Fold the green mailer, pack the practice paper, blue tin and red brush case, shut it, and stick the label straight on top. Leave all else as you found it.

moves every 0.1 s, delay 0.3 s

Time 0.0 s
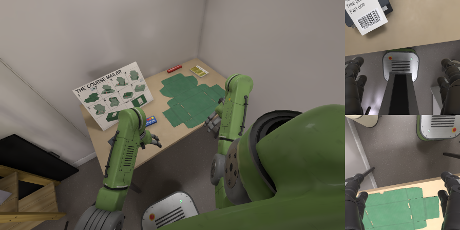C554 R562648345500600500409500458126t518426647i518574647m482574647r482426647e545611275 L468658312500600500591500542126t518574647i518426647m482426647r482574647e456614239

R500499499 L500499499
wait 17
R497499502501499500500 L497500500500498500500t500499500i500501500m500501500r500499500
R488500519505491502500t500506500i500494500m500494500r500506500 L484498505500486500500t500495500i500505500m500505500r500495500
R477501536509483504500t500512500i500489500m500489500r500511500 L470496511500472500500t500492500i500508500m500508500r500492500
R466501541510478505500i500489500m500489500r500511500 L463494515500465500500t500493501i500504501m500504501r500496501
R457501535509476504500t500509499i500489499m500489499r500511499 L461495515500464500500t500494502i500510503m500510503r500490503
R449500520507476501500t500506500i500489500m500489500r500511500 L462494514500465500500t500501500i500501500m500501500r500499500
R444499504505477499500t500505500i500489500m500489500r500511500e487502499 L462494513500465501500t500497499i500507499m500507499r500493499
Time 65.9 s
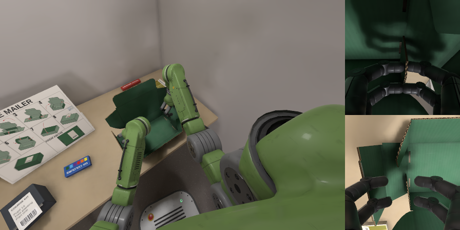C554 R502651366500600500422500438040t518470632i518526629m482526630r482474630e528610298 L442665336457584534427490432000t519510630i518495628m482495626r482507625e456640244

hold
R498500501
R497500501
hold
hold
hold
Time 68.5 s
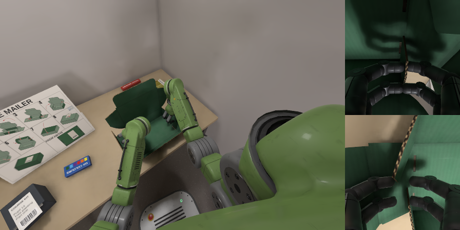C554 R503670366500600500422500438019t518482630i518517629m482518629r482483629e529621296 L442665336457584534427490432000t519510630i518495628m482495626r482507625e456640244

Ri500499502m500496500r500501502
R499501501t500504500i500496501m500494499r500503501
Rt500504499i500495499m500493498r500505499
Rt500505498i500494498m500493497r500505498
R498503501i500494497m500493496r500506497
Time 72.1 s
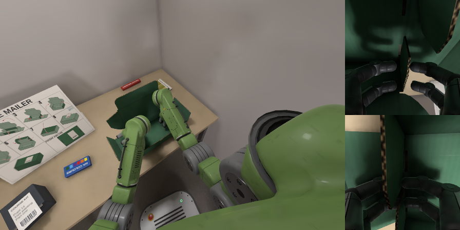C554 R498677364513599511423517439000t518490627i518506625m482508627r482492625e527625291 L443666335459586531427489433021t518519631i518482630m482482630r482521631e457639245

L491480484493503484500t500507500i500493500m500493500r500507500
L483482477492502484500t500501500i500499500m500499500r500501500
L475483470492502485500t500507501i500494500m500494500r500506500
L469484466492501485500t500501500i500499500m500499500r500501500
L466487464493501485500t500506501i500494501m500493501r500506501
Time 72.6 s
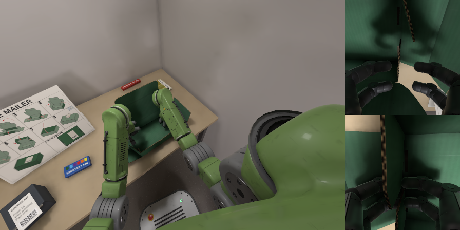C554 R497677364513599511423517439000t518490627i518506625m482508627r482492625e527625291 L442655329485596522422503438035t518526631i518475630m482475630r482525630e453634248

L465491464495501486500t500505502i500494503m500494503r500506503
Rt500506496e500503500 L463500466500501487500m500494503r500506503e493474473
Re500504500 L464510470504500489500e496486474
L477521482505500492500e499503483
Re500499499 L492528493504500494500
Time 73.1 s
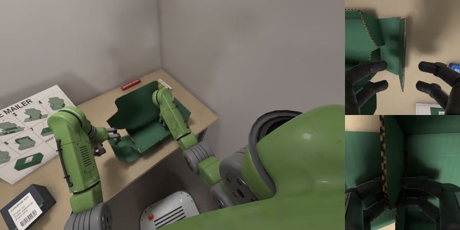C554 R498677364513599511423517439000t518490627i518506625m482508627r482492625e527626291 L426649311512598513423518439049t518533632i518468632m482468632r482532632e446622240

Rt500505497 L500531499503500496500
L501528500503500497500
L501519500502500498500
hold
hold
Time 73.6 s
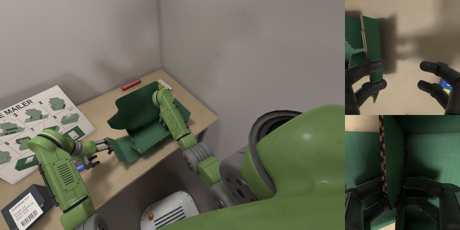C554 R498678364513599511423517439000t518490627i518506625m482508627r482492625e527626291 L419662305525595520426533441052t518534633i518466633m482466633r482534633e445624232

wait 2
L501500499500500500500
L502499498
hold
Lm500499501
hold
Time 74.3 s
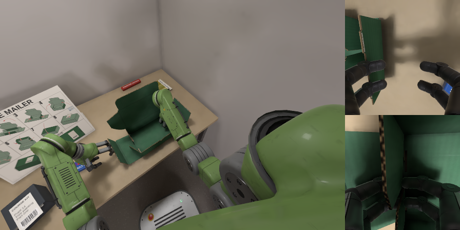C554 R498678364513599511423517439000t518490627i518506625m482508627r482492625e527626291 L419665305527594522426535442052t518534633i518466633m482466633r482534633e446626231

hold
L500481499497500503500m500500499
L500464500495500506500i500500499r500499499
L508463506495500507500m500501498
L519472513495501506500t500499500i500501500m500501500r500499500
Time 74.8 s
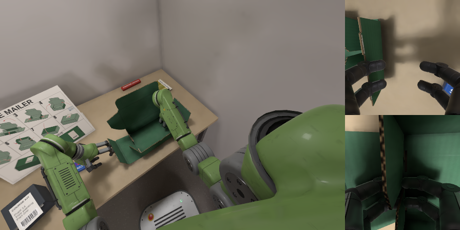C554 R498678365513599511423517439000t518490627i518506625m482508627r482492625e527626291 L419664304527594521426534442052t518534633i518466633m482465634r482534633e446626231

L530483519496501504500t500499499i500500499m500501499r500500499
L533491522497500503500
L523497515
hold
hold
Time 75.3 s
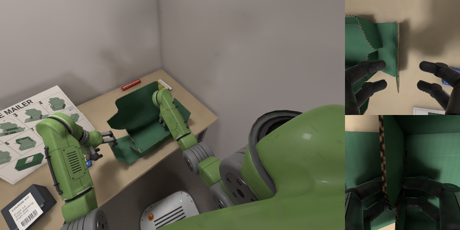C554 R498678364513599511423517439000t518490627i518506625m482508627r482492625e527626291 L427650310517598513423522440051t518533633i518467632m482467633r482533633e446618236

hold
hold
hold
L500522497501500499500e502509490
L500544495502500497500i500500501m500499501r500500501
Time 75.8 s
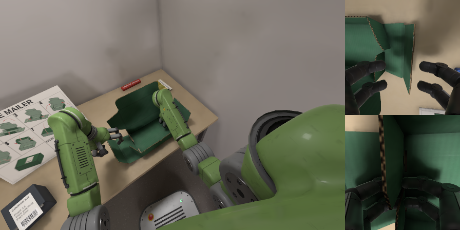C554 R498678364513599511423517439000t518490627i518506625m482508627r482492625e527626291 L431649312516598513423520439051t518533632i518467632m482467632r482533632e446618238

L505551499503500496500
L511544507504500496500t500501502i500499502m500499502r500501502
L517538512505500494500
L519531514506500493500
L519517514507500493500
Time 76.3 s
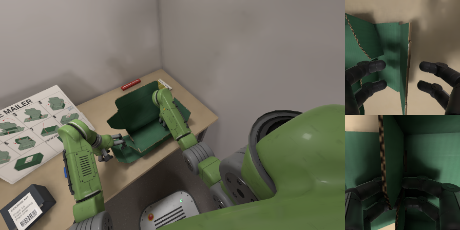C554 R498677364513599511423517439000t518490627i518506625m482508627r482492625e527626291 L432665312520597515424525440051t518533632i518466633m482466633r482533633e447624235

L517503513507499493500t500502502i500499502m500499502r500501502
L512491510507499492500
L507484507506500492500i500498503m500497503r500502503
Re500500500 L505480506505500494500t500503503i500496505m500495505r500503504e497505503
L506481505504500495500t500502502i500497504m500497503r500502503
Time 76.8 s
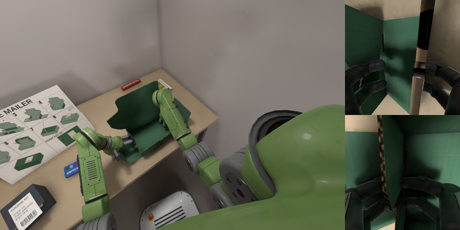C554 R498678364513599511423517439000t518490627i518506625m482508627r482492625e527626291 L441675320532591525428540443054t518535635i518465635m482466635r482535635e448632233

L506482504504500495500t500504506i500495506m500496506r500504506
L506482504504500495500t500501502i500499501m500498502r500501502
L506486504t500505507i500495506m500495506r500505506
L506490504t500501502i500499501m500499501r500501501
L506492504t501506505i500494505m500495504r500506505
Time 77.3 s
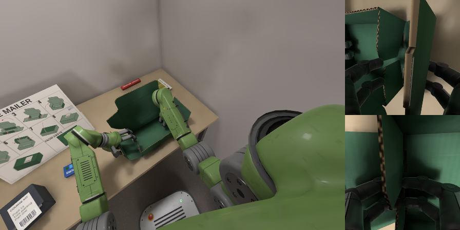C554 R498677364513599511423517439000t518490627i518506625m482508627r482492625e527625291 L444664323541585533433553447064t518539640i518460641m482460641r482540641e447633234

L506493504t501500501i500500501m500500501r500500501
L506493504t501506503i500494503m500494503r500506503
Rr500509496 L506493504t500505501i500496501
L506494505t500508501i500493501m500493501r500507501
L507495505t500504501i500498500m500498500r500503501
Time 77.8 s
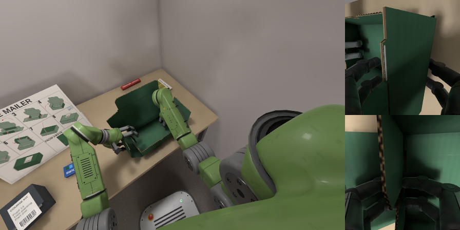C554 R498677364513599511423517439000t518490627i518506625m482508627r482492625e527625291 L447659325542584534434554448074t519545646i518455645m482456645r482545645e447634237

L507496505t500507501i500495500m500495500r500506500
L507496505500501501500t500504500i500498500m500498500r500503500
L507496504t500507500i500494500m500494500r500506500
L508496504499500501500t499503499i500497500m500497500r500502500
L508497505t499505499i500494500m500494500r500505500
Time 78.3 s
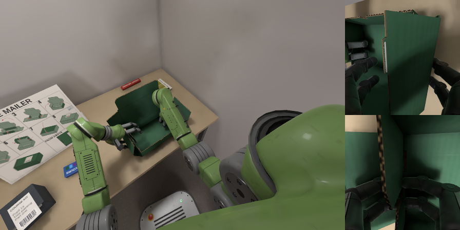C554 R498677364513599511423517439000t518490627i518506625m482508627r482492625e527625291 L450656328542584534434554448091t519556648i518449647m482449647r482555647e447633239

Rm500493498 L509498506499500501500t499501499i500497500m500497500r500501500
L509498506499500502500t500504500i500494500m500495500r500503500
L508498506499500502500t500502500i500496500m500496500
L506499504t500501501
L503500501t500498500r500498501
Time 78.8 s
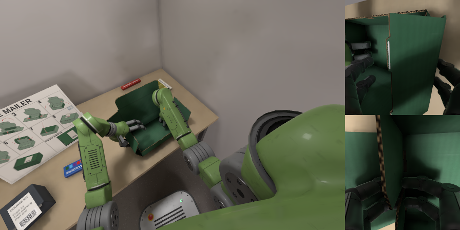C554 R498677364513599511423517439000t518490627i518506625m482508627r482492625e527625291 L454655330540586532433551447104t518563646i518443647m482443647r482563646e447632242

Lt500496500r500496501
Lt500495500i500501500m500501500
L500500499t500490501i500509501m500508501r500489502
L497501497t500483502i500521501m500521501r500477503
L494502494t500475501i500533499m500533499r500465501
L492503492t500474500i500535497m500535497r500462498
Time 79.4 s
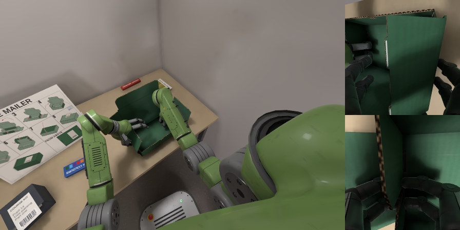C554 R498677365513599511423517439000t518490627i518506625m482508627r482492625e527625291 L456655332539587531432550446109t518564646i518439647m482439647r482565646e448632244

L491502491t500485499i500520498m500520498r500475498
L485500488499500501500t500490498i500508498m500508498r500483497
L480498485498499502500t500498499i500497500m500497500r500494498
L483498487498499502500t500503500i500496500m500496500r500505500
L488497492499500502500t500500501i500501492m500501492r500505494
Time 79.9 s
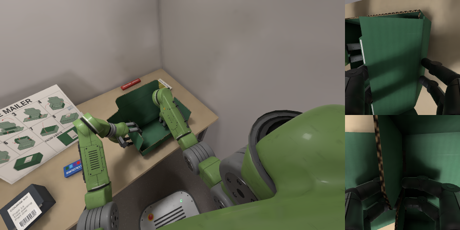C554 R498677365513599511423517439000t518490627i518506625m482508627r482492625e527625291 L452656329539587531432550446046t518537647i518475646m482475646r482536648e447633241

L489495492498501503500t500500501i500502494m500502494r500504496
Rr500509495 L486491491497500504500t500497500i500503493m500503493r500500495
L486485491496500504500t500499500i500499499m500500499r500501500
L488482492496500505500i500500499m500500499r500500499
L490482494497500505500t500501500i500499501m500499501r500501501
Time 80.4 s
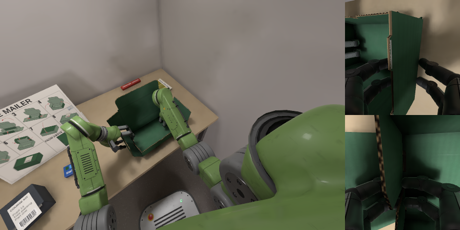C554 R498677364513599511423517439000t518490627i518506625m482508627r482492625e527625291 L444655323536589529431546445042t518534647i518477640m482477640r482533643e446631239

L490484494497500504500t500497499i500502496m500502496r500497496
L484485491496500504500t500499500i500499498m500499498r500499498
L477485486495500505500t500508496i500483503m500483503r500507499
L474491484496500505500t500507496i500487499m500487499r500503495
Re500503499 L475499483t500502490i500490499m500489499r500503496e499482490
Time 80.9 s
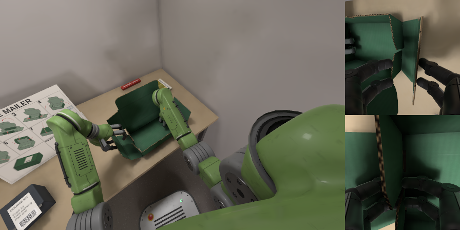C554 R498677364513599511423517439000t518490627i518506625m482508627r482492625e527625291 L437647319529593524428537442041t518534647i518477638m482477638r482533642e445624240

L476503484498500502500t500499494i500496499m500495499r500502498
L478503485498500503500
L486502491r500502502
L495501496
hold
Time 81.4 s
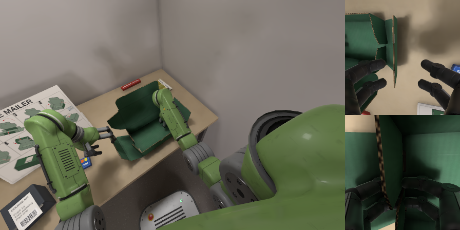C554 R498678364513599511423517439000t518490627i518506625m482508627r482492625e527626291 L424644310523595518426530440056t518537638i518465637m482464637r482536636e444615237

hold
hold
hold
Rt500508495i500490495m500488494r500513492 L498518497503500496500
Rt500509494i500489494m500487493r500514491 L496536495507500491500
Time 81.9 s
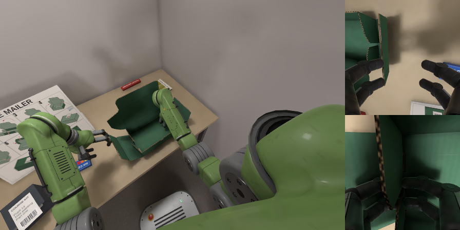C554 R498678364513599511423517439000t518490627i518506625m482508627r482492625e527626291 L421645308521596517425528440059t518537638i518463638m482462638r482538638e444614236

L500542496509500488500
Rr500515491 L507534502510499488500
L519522509509499489500
L528511515507500492500i500500499m500501499r500499499
L533503519504500495500
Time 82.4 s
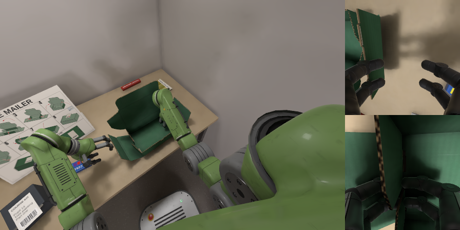C554 R498678364513599511423517439000t518491627i518506625m482508627r482492625e527626291 L421658307533590526429543444059t518537638i518463638m482462638r482538638e444624233

Re500500500 L533499520502500497500t500499499m500501500e503514504
L533497519502500498500t500496498i500504500m500504500r500496500
L531498518t500492498i500510499m500510499r500491499
R502505498502500501500 L529499518t500487496i500519496m500518496r500481496
R502506499506500504500 L527501518t500488495i500519494m500519494r500481494
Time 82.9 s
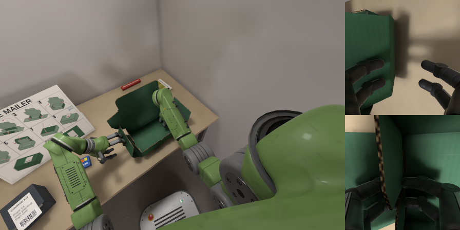C554 R498677365513599511423517439000t518491627i518506625m482508627r482492625e527625291 L435661317543584534435555448058t518537637i518463637m482463637r482537637e446632232

R502507499507500505500 L525503517498500502500t500487494i500520492m500520492r500480491
R502507499507499505500 L523506516496500505500t500491495i500514489m500514489r500485488
R502507500507499506500 L518508512492500509500t500497497i500502495m500502495r500496493
R502507500507500506500 L512510508489500513500t500499500i500494504m500494504r500503500
R501507499505500503500 L508509504489500513500t500506502i500484509m500484509r500512505
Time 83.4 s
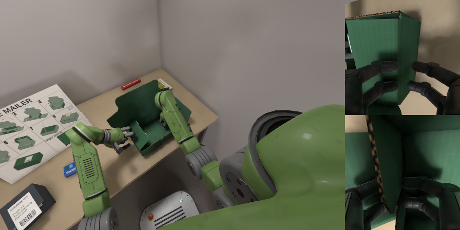C554 R498677365507598519422517440000t518491627i518506625m482508627r482492625e529627288 L449660327542584534434554447015t518519631i518489627m482489627r482513630e447637238

R501506499502500501500 L505510502490500512500t500503501i500486510m500486510r500509506
Rm500487492r500515489 L504512501491500511500t500508502i500478510m500478510r500515506
L503513500491501510500t500499500i500487507m500488507r500510507
L502515500490501510500t500505501i500485504m500486503r500517509
L500518499490500510500t500500499i500493503m500494502r500515511
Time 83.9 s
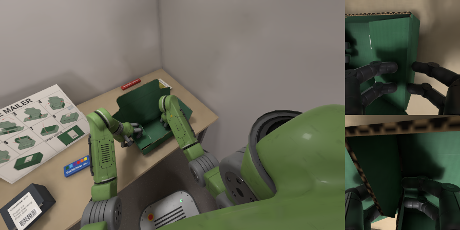C554 R497677366500596527421517441000t518490627i518506625m482508627r482492626e532630283 L452662329523595520426531440023t518521630i518482628m482482628r482516624e449632247

L500520499491500509500t500505500i500492501m500492500r500522512
L499522498491500508500t500495499i500495501m500494501r500513512
L498525498492501506500t500493499i500503499m500503499r500505510
L497528498494501505500t500492498i500508498m500507498r500502510
L497528497498501504500m500508498
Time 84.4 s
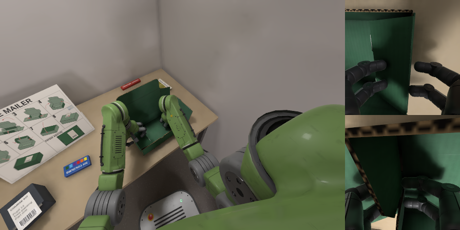C554 R497677367500596527421517441000t518490627i518506625m482508627r482492626e532630283 L452664330505600508423509437043t518525631i518466633m482467633r482519620e451628253

R500506499t500509495r500516488 L498526497502501504500r500504516
L500525496504501505500t500499500
L501524494505501506500i500503500
L502524493506501507500
L503523492507500508500
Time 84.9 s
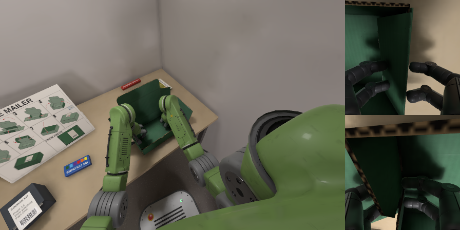C553 R497677367500596527421517441000t518490627i518506625m482508627r482492626e532631283 L450667330494599510422501437031t518517629i518471631m482472631r482514610e453629253

L500518493509500509500t500498500i500503498m500502498r500507515
L498502496511500510500i500505498r500499502
L499502494511500510500t500497499i500506497m500503497r500496499
L500502494511500510500t500497499i500508497m500503498r500495498
L501503493511501510500i500509497m500504498r500496498
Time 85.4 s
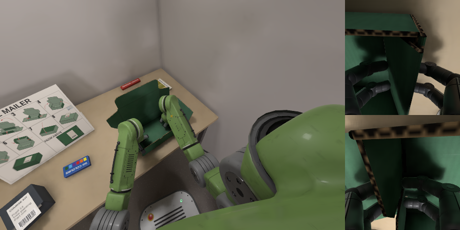C554 R497677365500596527421516441000t518491627i518506625m482509627r482492625e532630281 L450672327480595526422501437030t518516629i518470631m482474630r482520629e455636239

L502503494511501508500t500497499i500509497r500496499
L501503495512505502500t500497499i500510497m500504499r500497499
L499503497512508496500t500496499i500511497r500496499
L499503497508506495500t500495498i500512496m500504499r500495498
L499502498503503498500t500495498i500513495m500505499r500495498
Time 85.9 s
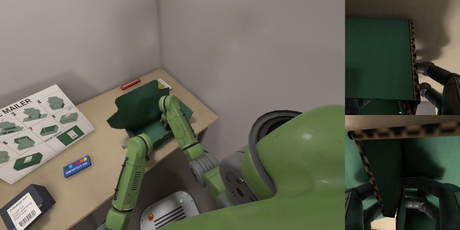C554 R497677365500596527421516441000t518491627i518506625m482508627r482492625e532630282 L451673326467583544422502438027t518514629i518472630m482478627r482514628e454640227

Lt500494498i500514494m500506498r500495498e499505496
L500501499i500514494m500507498r500494498
Lt500494498i500514494m500507497r500494497
Lt500494498i500515494m500508497r500493497
Lt500493497i500515493m500508496r500492496
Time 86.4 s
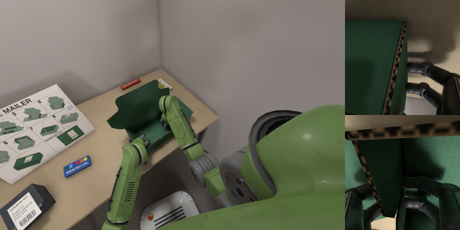C554 R497677366500596527421516441000t518491627i518506625m482508627r482492625e532630282 L451673326474580554418511444022t518512628i518474630m482480628r482512627e453642219

L500500499503500497500
L500500499505500494500t500492496i500515492m500509495r500491495
L500499500506500492500i500516491m500510494r500491495
L501499500507500492500m500512493
L501498500508500492500
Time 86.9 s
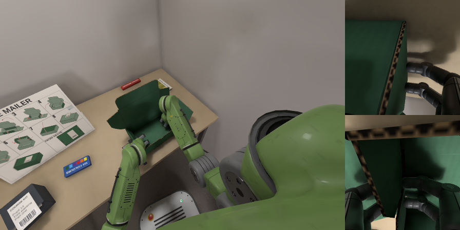C554 R497677366500596527421516441000t518491627i518506625m482508627r482492625e532630282 L451673325476580556418515444020t518512628i518476631m482481628r482511627e453642218

L501497500507500491500t500491496i500516490m500514491r500492495
L500497501505500493500t500490496i500517490m500516490r500491495
hold
Lt501489496i500517490m500518489r500491495
L501498500503499499500
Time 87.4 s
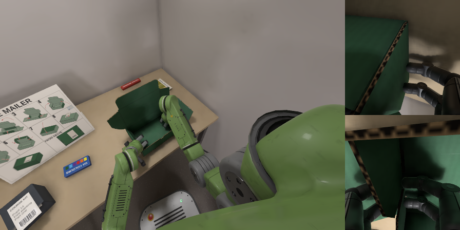C554 R498677366500596527421517441000t518491627i518506625m482508627r482492625e532630282 L452673325487576563421531447019t518512627i518478630m482479629r482509626e452642212

hold
L501498500502499498500m500518488
hold
hold
L502499501498501499500
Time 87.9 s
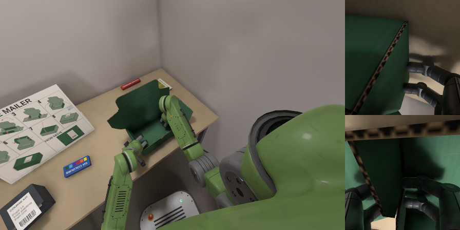C554 R498677366500596527421517441000t518491627i518506625m482508627r482492625e532630282 L452673326487576564421531448019t519513628i518479630m482480629r482508626e452643211

L503499502494504499500t500491497i500513493m500514491r500494497
L504499503492505499500t500497499i500505498m500505498r500497499
L505501503491505500500t500501500i500499500m500499501r500499501
L504503503487502499500t500502499m500497501r500499501
L502505502483498498500t500500499i500501499m500499501r500497500
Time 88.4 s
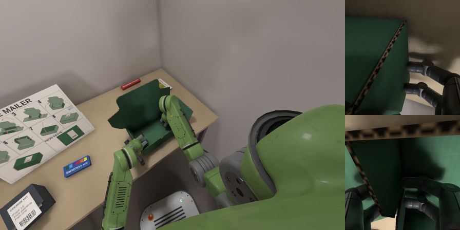C554 R498677366500596527421517441000t518491627i518506625m482508627r482492625e533630282 L452673326489580560419527449018t519512629i518479631m482481628r482510625e452642214

L501507502481497497500t500501499i500501499m500499500r500496499
L500508502480497497500t500502500i500499499m500497500r500498499
Rt500508495m500487494r500516488 L500508502480497497500t500504500i500497500r500499499
L501507502480497498500m500498500r500498499
L500506502483498499500t500501500
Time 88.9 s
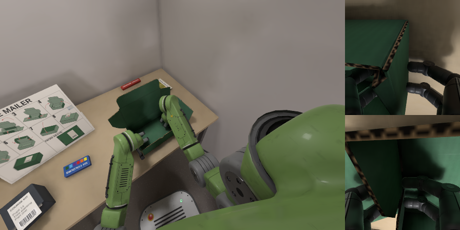C554 R498677366500596527421517441000t518491627i518506625m482508627r482492626e532630282 L453674327491592538419516443022t519514628i518477630m482479629r482514627e454641229

L500506501485499499500t500499500i500501500m500501500r500495498
L500506500487499499500r500494498
L500506499488500500500t499501502i500502500m500498502r500502503
L500506499491500500500t499503502i500505500r500504504
L500505498t500501501i500503499m500502500r500501502
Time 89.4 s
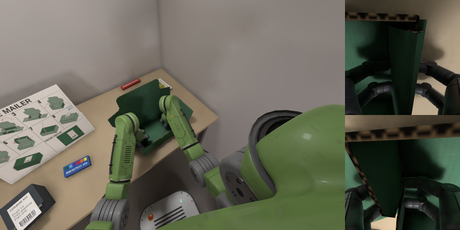C554 R498677366500596527421517442000t518491627i518506626m482508627r482492626e532630282 L452677327494599509423501437027t519517628i518474630m482476629r482515627e454635246

Lt500494497i500512495m500512495r500490496
L498502497t500488494i500519490m500521490r500481490
Lt500487493i500521489m500522489r500480488
L498500498m500518490r500482490
L499499499501501499500t500492496i500514493m500515491r500484491
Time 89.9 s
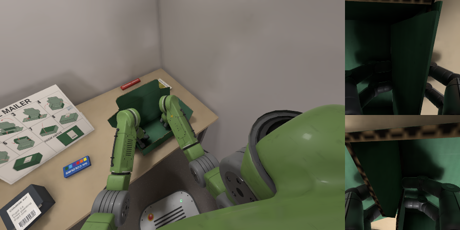C554 R497677366500596527421516441000t518491627i518506626m482508627r482492625e532630281 L452678326494600499423495437022t518516629i518479629m482479629r482515629e454632252

Lr500485492
L500499499
L499499499501500499500
L499500499503500497500
L499500499505500495500i500514493
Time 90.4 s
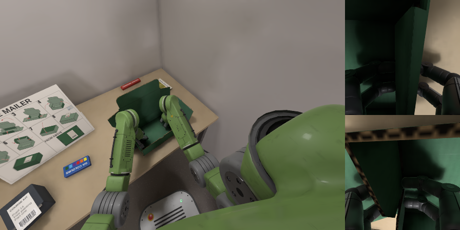C554 R498677366500596527421516441000t518491627i518506626m482508627r482492625e532630281 L452679326495600500423496437012t518511627i518484627m482484628r482511627e454632251

L500499499506501494500m500515490
L500499499506501493500t500495498i500514492r500487493
L500498499505501493500
L500498499505500494500
L500499499505500494500
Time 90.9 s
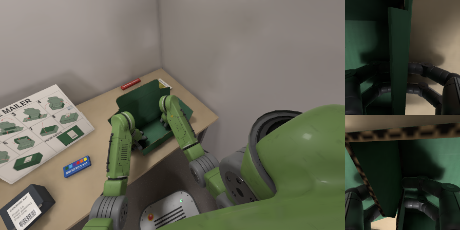C554 R498677366500596527421516441000t518491627i518506626m482508627r482492625e532630281 L451679326502600506422505437011t518510626i518484628m482484629r482511626e453634248

L500499499505501494500t500496499i500515490r500488494
Lm500516489r500488495
hold
Ri500488492m500488494r500516487 L500499500501500499500t500497500r500489496
Lm500516488
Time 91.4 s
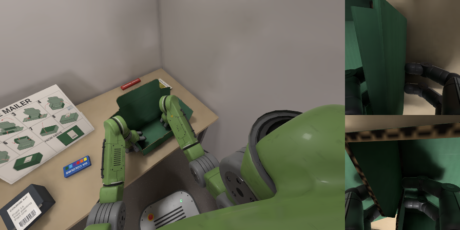C554 R498677366500596527421516441000t518491627i518506626m482508627r482492625e533630281 L452679326512598514423518438011t518510625i518483629m482483629r482510625e451637244

hold
Li500515489
Lr500489497
L501498499503500497500
L501497499506501493500t500497500
L501498500507501492500m500516487
L500497500507501492500
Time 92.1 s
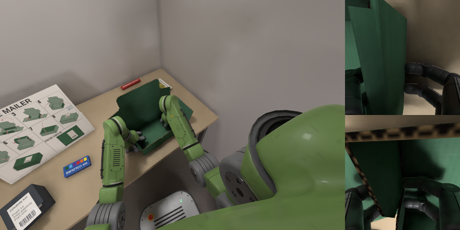C554 R498677366500596527421516442000t518491627i518506625m482508627r482492625e532630281 L452679326512598514424518438011t518510626i518484629m482484629r482510625e451637243

L501498500506501491500r500490499
L501498500506501492500t500497501i500516488
L501499500505501494500
Li500515488r500489498
hold
